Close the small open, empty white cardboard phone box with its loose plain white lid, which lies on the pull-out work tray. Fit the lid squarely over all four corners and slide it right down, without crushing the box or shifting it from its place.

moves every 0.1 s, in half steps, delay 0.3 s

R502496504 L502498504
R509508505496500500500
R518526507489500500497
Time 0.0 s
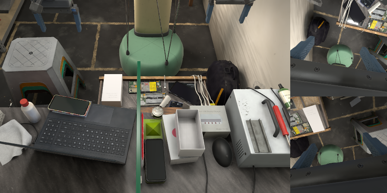C555 R429639415500600500400500499110e359591520 L571639428500600500400500499110e644630521

R533550509483500501500
R542570512476500500495 L503496501
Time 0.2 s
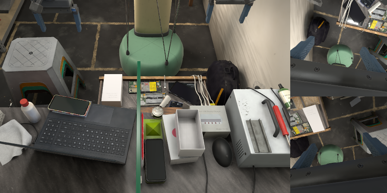C555 R429639415500600500400500499110e359591520 L571639428500600500400500499110e644630522

R550582513471500500500
R550584515469500499500
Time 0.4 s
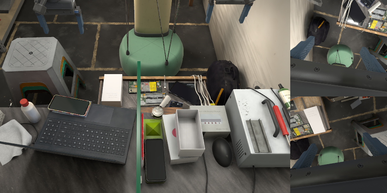C555 R431643415500600495400500499107e358592521 L571639428500600500400500499110e644630522

R555584515469500499500
R553586516469500499497e519552518
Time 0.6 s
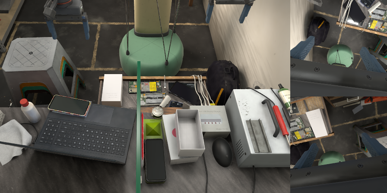C555 R436651416500599487400500499105e359596524 L571639428500600500400500499110e644630522

R551584512471500500500
R550582513471500500500
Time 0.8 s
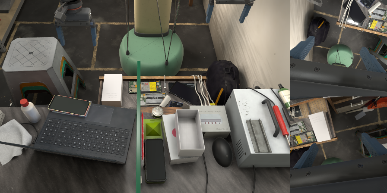C555 R441660417500597476400500499105e359601527 L571638428500600500400500499110e644629521

R553584516469498499500
R551582517469498499496
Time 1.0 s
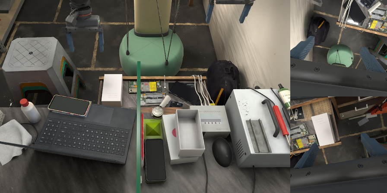C555 R446669419500594466400500499102e360606530 L571638428500600500400500499110e644630521

R551582517470500500500
R550582515470500500500e546568523
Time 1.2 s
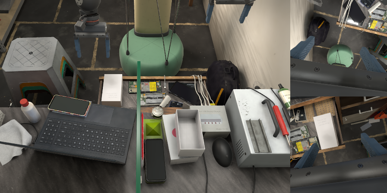C555 R451678420500590457400500499102e362611532 L571638428500600500400500499110e644630521

R545572513476500500500e543558518
R536558512485500500500e538544511
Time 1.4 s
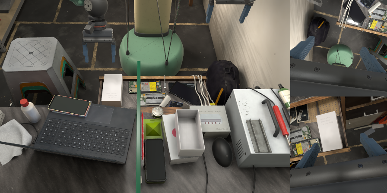C555 R457687421501585447400500498098e364617535 L571638428500600500400500499110e643630521

R521532508e528528503
R510514507497500499500e516514497
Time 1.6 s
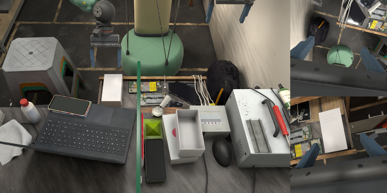C555 R462695422501579439400500498098e368624538 L572638428500600500400500499110e643630521

hold
hold
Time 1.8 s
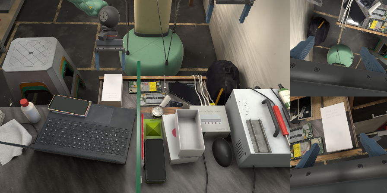C555 R465701423501577436400500498098e372629540 L572638428500600500400500499110e643629521

hold
hold
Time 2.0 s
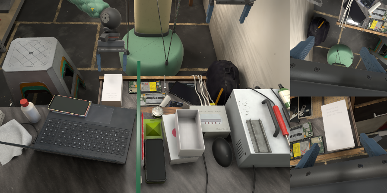C555 R466702424501576435400500498098e373630541 L572639428500600500400500499110e643629521

R501496502
R501494502
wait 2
R500498500
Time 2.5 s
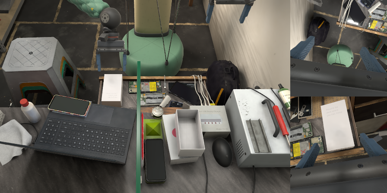C555 R465702424501576435400500498098e373630541 L572639428500600500400500499110e643629521

R501512488
R501530473498500501500
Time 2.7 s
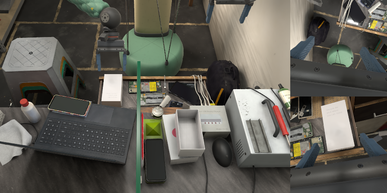C555 R465702424501576435400500498098e372630541 L572639428500600500400500499110e643629521

R503548457
R504556450
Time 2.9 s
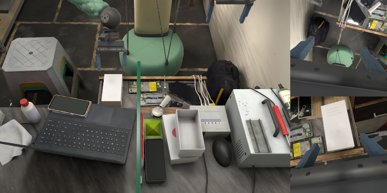C555 R465702423501576435400500498098e373630541 L572638428500600500400500499110e643629521

R502550455e547518468
R501538467e539512474
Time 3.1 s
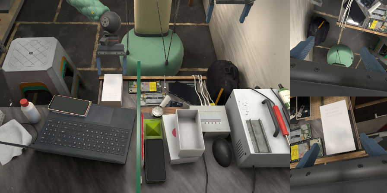C555 R465706420501576435400500498098e375631540 L572638428500600500400500499110e643629521

R500522480e529508481
R501514488e524508485
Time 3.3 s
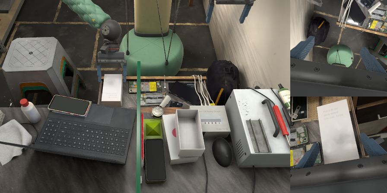C555 R466712414501576435400500498098e379634538 L572639428500600500400500499110e643629521

Re517504488
R500500500
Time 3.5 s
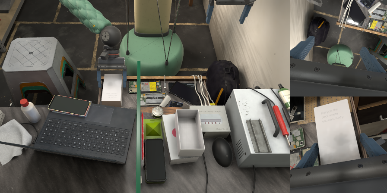C555 R465716411501576435400500498098e382635535 L572639428500600500400500499110e643630521

hold
R501498502500502500479
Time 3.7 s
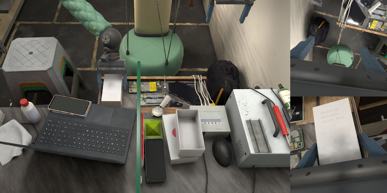C555 R466717410501576435400500498098e384635535 L572639428500600500400500499110e644629521

hold
hold
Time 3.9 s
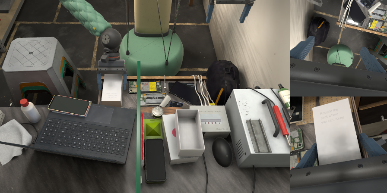C555 R466718410501576435400500498098e384635534 L572638428500600500400500499110e644629521

hold
hold
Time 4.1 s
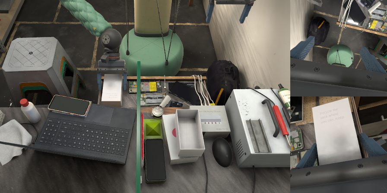C555 R466718410500576435400500499092e384636534 L572639428500600500400500499110e644629521

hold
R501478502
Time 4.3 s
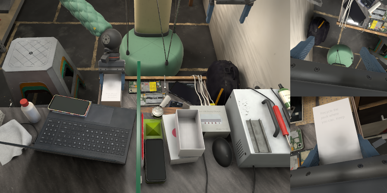C555 R466718410500576435400500499079e384636534 L572639428500600500400500499110e644629521

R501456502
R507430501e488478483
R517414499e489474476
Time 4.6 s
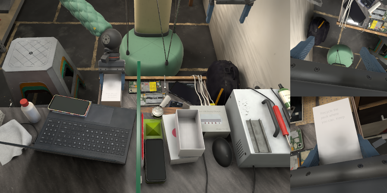C555 R466718410500576435400500499079e384636535 L572639428500600500400500499110e644629521

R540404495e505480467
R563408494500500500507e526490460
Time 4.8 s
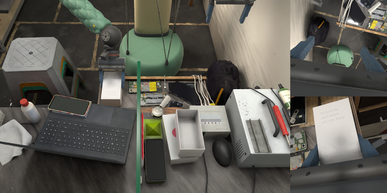C555 R466712410500576435400500499080e383635534 L572639428500600500400500499110e643629521

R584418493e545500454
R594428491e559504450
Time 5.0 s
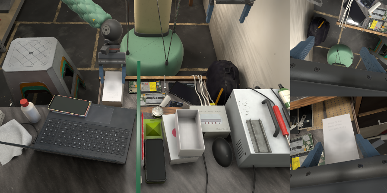C555 R468703409500576435400500499080e381632533 L572638428500600500400500499110e644629521

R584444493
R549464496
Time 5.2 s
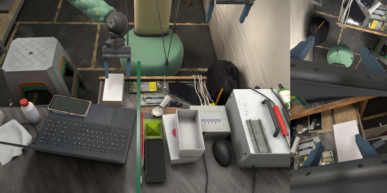C555 R475694409500576435400500499077e382630530 L572638428500600500400500499110e644629521

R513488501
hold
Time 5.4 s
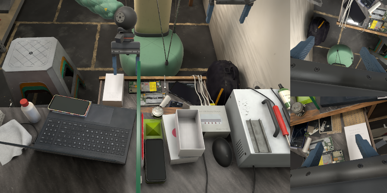C555 R485688407500576435400500499077e387631525 L572639428500600500400500499110e643629521

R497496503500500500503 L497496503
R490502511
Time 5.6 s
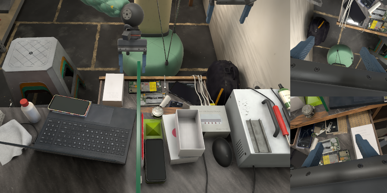C555 R489685407500576435400500499077e390631523 L572639428500600500400500499110e643629521

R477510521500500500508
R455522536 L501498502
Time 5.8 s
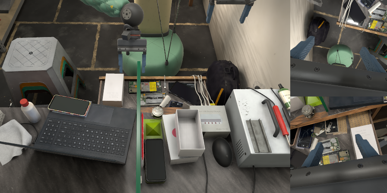C555 R488685407500576435400500499077e390631522 L572638428500600500400500499110e644629521

R439534549500502500508
R429546558e452500550
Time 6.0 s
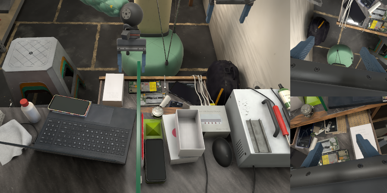C555 R487686408500576435400500499088e390631523 L572639428500600500400500499110e643629521

R433552556e456498548
R441550549502500499500
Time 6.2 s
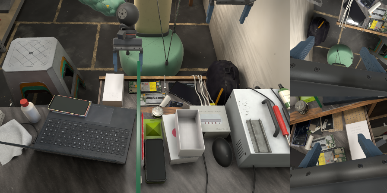C555 R482689412500576435400500500096e386631526 L572639428500600500400500499110e643629521

R455544536
R476526520
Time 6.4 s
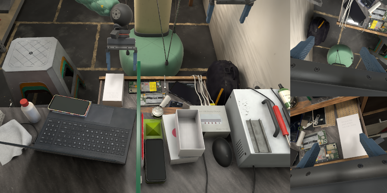C555 R475693418499576435400500500096e381631532 L572639428500600500400500499110e644629522

R492512510500502500503
hold
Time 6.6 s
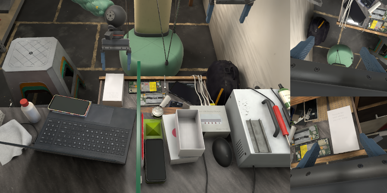C555 R470699423500576435400500500096e376631538 L572639428500600500400500499110e644629522

R502498504500500500500
R501496502
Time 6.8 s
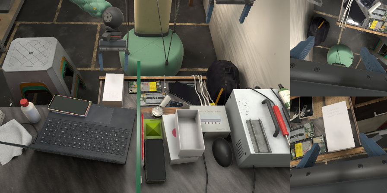C555 R467702424500576436400500500096e374631540 L572639428500600500400500499110e644629522

hold
R501496502
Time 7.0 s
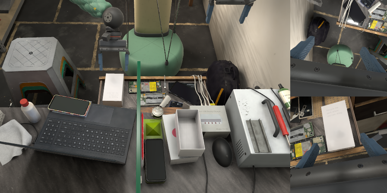C555 R467702424499576436400500501099e374631541 L572639428500600500400500499110e643629521

L501496502
hold
hold
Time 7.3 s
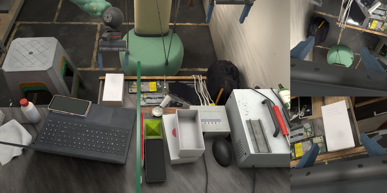C555 R467702424500576436400500501099e374631541 L572639428500600500400500499110e643629521

R501508493
R502524479
R502542464
R500554452e545518469
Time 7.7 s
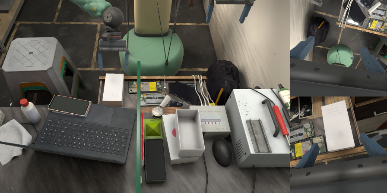C555 R467702424500576436400500501099e374631541 L572639428500600500400500499110e643629521

R500554452e546516466
R500542461e540514471
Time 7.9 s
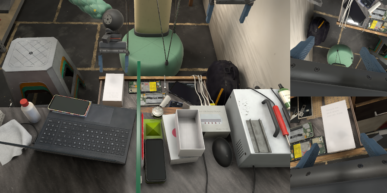C555 R467704422500577436400500501099e376632540 L572638428500600500400500499110e643629521

R500528476e532510479
R501518487
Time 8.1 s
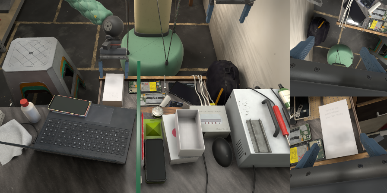C555 R467710418500577436400500501099e380634538 L572638428500600500400500499110e643629521

R501508493
hold
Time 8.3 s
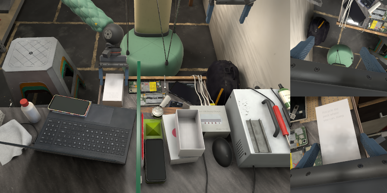C555 R467715413500577436400500501099e383635535 L572639428500600500400500499110e643629521

hold
R501496502500500500478
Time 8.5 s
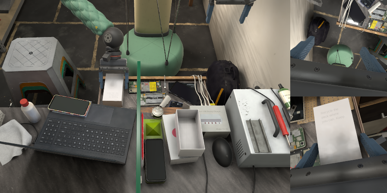C555 R467717411500577436400500501099e385636534 L572638428500600500400500499110e643629521

hold
hold
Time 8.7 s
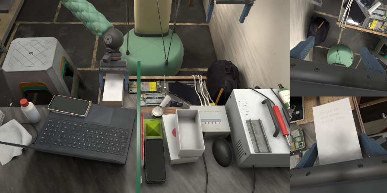C555 R467718410500576436400500501099e385636534 L572638428500600500400500499110e644629521

hold
hold
hold
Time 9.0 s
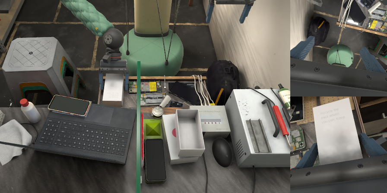C555 R467718410500577436400500501093e385636534 L572639428500600500400500499110e643629521

R499478503
R501456502
